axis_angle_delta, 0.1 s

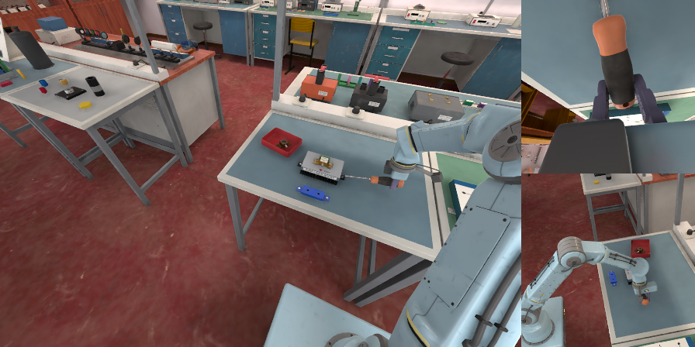R 591 -16 60, 0 -18 -98, 100 0 0, 32. Camera 12 218 599, 60 28 -75, 42 -91 0

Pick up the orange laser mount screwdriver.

position: 0.6 0.3 0.9; rotation: -0.99 -0.11 -0.04 3.0; gripper: 2.2
